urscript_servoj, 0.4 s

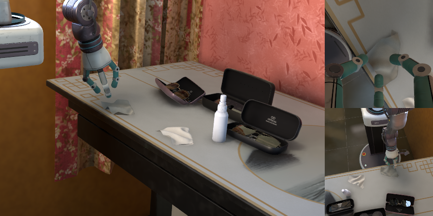R joints -7 58 143 -43 59, 360 36 57, 37 4 -93, 57 -80 19, 37, tips 0 -25 124, 22 13 123, -22 13 123. Torso joints 660. Camera -302 -1042 460, 59 74 -34, 80 -60 6
servoj([-0.1179, 1.0128, 2.4988, -0.7562, 1.0378])
rq_move(175)
set_thumb([0.000, -0.025, 0.124])
set_index([0.022, 0.013, 0.123])
set_middle([-0.022, 0.013, 0.123])
set_torso([0.660])

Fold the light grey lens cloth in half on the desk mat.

servoj([-0.1390, 1.0299, 2.4628, -0.7362, 1.0355])
